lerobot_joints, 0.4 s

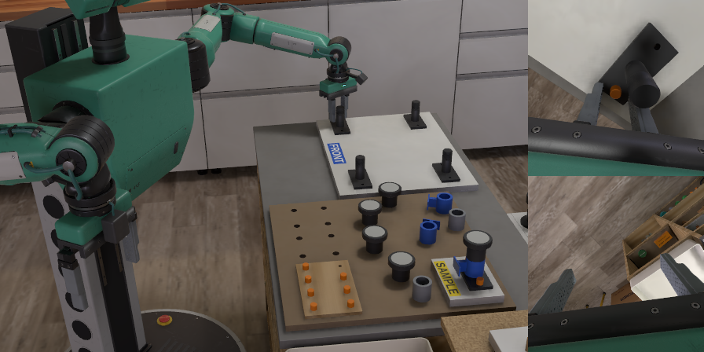R joints 7 111 7 109 114 -96 21, 424 -510 331, 0 0 -100, 0 100 0, 110. L joints 93 113 -106 98 -93 77 -43, 281 731 43, 0 -1 -100, -48 -88 1, 33. Torso joints 548. Base. Camera 1037 -1128 942, -42 77 -48, 89 46 -5
{"right_j1.pos": 7.0, "right_j2.pos": 110.5, "right_j3.pos": 7.1, "right_j4.pos": 109.3, "right_j5.pos": 114.2, "right_j6.pos": -96.2, "right_j7.pos": 20.7, "right_grip.pos": 100, "left_j1.pos": 93.3, "left_j2.pos": 112.7, "left_j3.pos": -106.1, "left_j4.pos": 98.4, "left_j5.pos": -92.9, "left_j6.pos": 77.3, "left_j7.pos": -42.7, "left_grip.pos": 30, "t1.pos": 548.1, "forward.pos": 0.0, "left.pos": 0.0, "turn_left.pos": 0.0}

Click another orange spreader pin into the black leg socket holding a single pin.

{"right_j1.pos": 6.9, "right_j2.pos": 110.6, "right_j3.pos": 7.3, "right_j4.pos": 109.3, "right_j5.pos": 114.3, "right_j6.pos": -96.2, "right_j7.pos": 20.6, "right_grip.pos": 100, "left_j1.pos": 94.8, "left_j2.pos": 114.2, "left_j3.pos": -95.3, "left_j4.pos": 100.6, "left_j5.pos": -91.8, "left_j6.pos": 89.5, "left_j7.pos": -42.4, "left_grip.pos": 30, "t1.pos": 547.1, "forward.pos": 0.0, "left.pos": 0.0, "turn_left.pos": 0.0}
